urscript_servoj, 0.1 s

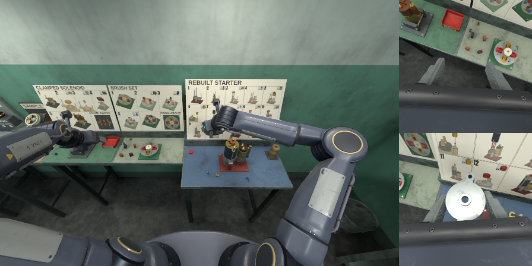R joints 23 52 69 98 86 -60 54, 588 -53 250, 61 19 -77, 30 -95 1, 67. L joints 61 9 35 102 156 -29 -3, 482 473 259, 56 14 -82, 26 -97 0, 76. Torso joints 535. Base. Head 0 45. Camera 54 1 749, 71 0 -71, 0 -100 0
servoj([0.4060, 0.9125, 1.2115, 1.7091, 1.5038, -1.0551, 0.9464]) # right
rq_move(100) # right
servoj([1.0615, 0.1634, 0.6098, 1.7738, 2.7268, -0.4979, -0.0559]) # left
rq_move(79) # left
set_torso([0.535])
set_base([0.000, 0.000, 0.0000])
set_head([0.0016, 0.7859])

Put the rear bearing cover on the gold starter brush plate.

servoj([0.5930, 0.8274, 1.3001, 1.7996, 1.5728, -1.0321, 0.8875]) # right
rq_move(123) # right
servoj([1.0601, 0.1632, 0.6088, 1.7748, 2.7241, -0.4967, -0.0530]) # left
set_base([0.000, 0.000, -0.0001])
